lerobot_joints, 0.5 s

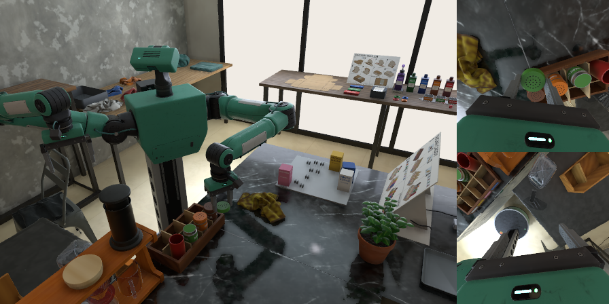R joints 6 114 22 116 -56 102 -146, 384 -430 355, 0 0 -100, 0 -100 0, 110. L joints 99 17 -95 91 -82 88 -106, 580 -2 142, 0 0 -100, 0 -100 0, 51. Torso joints 667. Base. Camera 1383 -400 863, -77 41 -49, 49 87 -3
{"right_j1.pos": 6.0, "right_j2.pos": 114.0, "right_j3.pos": 21.6, "right_j4.pos": 116.4, "right_j5.pos": -55.5, "right_j6.pos": 102.0, "right_j7.pos": -146.5, "right_grip.pos": 100, "left_j1.pos": 99.0, "left_j2.pos": 17.1, "left_j3.pos": -95.0, "left_j4.pos": 91.3, "left_j5.pos": -81.6, "left_j6.pos": 87.7, "left_j7.pos": -106.3, "left_grip.pos": 46, "t1.pos": 666.9, "forward.pos": 0.0, "left.pos": 0.0, "turn_left.pos": 0.0}

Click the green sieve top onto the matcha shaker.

{"right_j1.pos": 6.0, "right_j2.pos": 114.1, "right_j3.pos": 21.7, "right_j4.pos": 116.4, "right_j5.pos": -55.4, "right_j6.pos": 101.9, "right_j7.pos": -146.4, "right_grip.pos": 100, "left_j1.pos": 98.9, "left_j2.pos": 0.5, "left_j3.pos": -92.4, "left_j4.pos": 76.3, "left_j5.pos": -80.8, "left_j6.pos": 89.9, "left_j7.pos": -117.9, "left_grip.pos": 37, "t1.pos": 666.9, "forward.pos": 0.0, "left.pos": -0.1, "turn_left.pos": 0.0}
